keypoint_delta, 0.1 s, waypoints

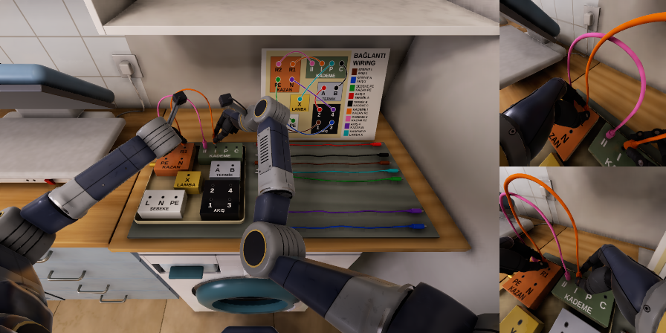R -105 463 539, -60 79 -7, -17 -4 98, 0, tips 16 36 124, 16 58 127, 7 45 63, -10 43 56, -22 42 51. L -215 466 529, 31 80 52, 86 -1 -50, 0, tips 15 -36 124, 16 -58 126, 6 -45 63, -10 -43 56, -22 -42 51. Base. Head 0 48. Camera 1455, 0 75 67, 100 0 0

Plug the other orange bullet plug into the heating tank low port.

R502500500499500503500500494t503517494i503483494m500499501r500500500l500500500 L502500500496500503504500498t501485495i503517494m500500500r500501500l501501501 B500499500 E499499
